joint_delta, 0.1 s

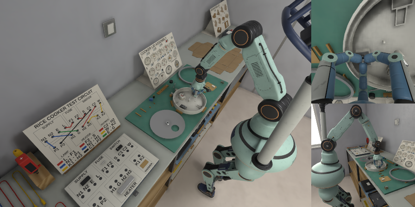R joints 12 33 115 -10 23 -49, 418 -118 39, 1 -10 -99, 68 73 -7, 7, tips 0 -11 132, 10 5 132, -10 6 132. Torso joints 283. Base. Camera 99 831 967, 39 -54 -74, -79 -62 4

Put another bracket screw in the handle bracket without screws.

R499502500499498503498t500500500i499499500m501499500 B500500500
